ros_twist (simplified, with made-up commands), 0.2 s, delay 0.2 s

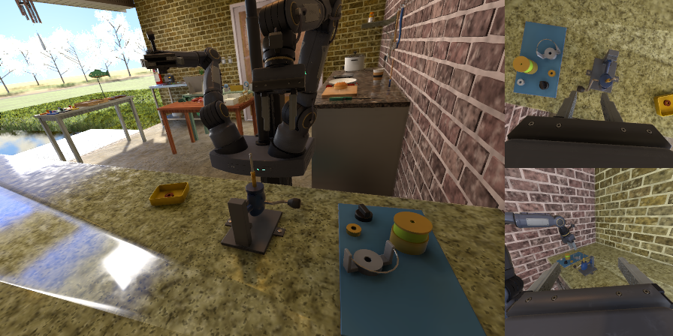R 283 -216 391, 62 78 -9, 79 -62 4, 110. L 492 258 236, 37 6 -93, 15 -99 0, 46. Base. Camera 968 417 385, -80 -40 -45, -40 91 -11

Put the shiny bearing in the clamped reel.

right_twist: {linear: {x: -0.001, y: 0.002, z: 0.000}, angular: {x: 0.00, y: 0.00, z: 0.00}}
right_gripper: {position: 0.110}
left_twist: {linear: {x: -0.026, y: 0.244, z: 0.002}, angular: {x: 0.02, y: -0.05, z: 0.30}}
left_gripper: {position: 0.046}
cmd_vel: {linear: {x: 0.000, y: 0.000}, angular: {z: 0.00}}
